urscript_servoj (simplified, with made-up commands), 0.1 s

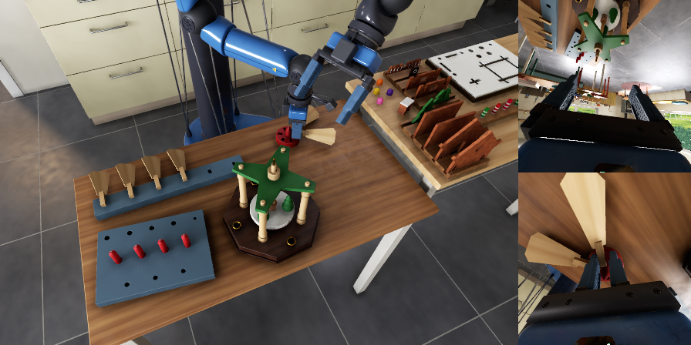R joints -11 1 86 1 -86 160, 434 -140 765, 1 3 -100, 52 -85 -2, 21. L joints -35 57 39 38 -74 -63, 592 -310 1075, -6 -69 -72, 100 -9 0, 94. Torso joints 743. Base. Camera 836 -761 1512, -41 45 -79, 75 66 -1
right: servoj([-0.1964, 0.0177, 1.4930, 0.0229, -1.4958, 2.7896])
right: rq_move(199)
left: servoj([-0.6161, 0.9927, 0.6859, 0.6691, -1.2995, -1.0979])
left: rq_move(0)
set_torso([0.743])
set_base([0.000, 0.000, 0.0000])

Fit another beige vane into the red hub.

right: servoj([-0.2041, 0.0203, 1.5183, 0.0106, -1.5292, 2.7984])
left: servoj([-0.6161, 0.9922, 0.6873, 0.6690, -1.3002, -1.0975])
set_base([0.000, 0.000, 0.0004])
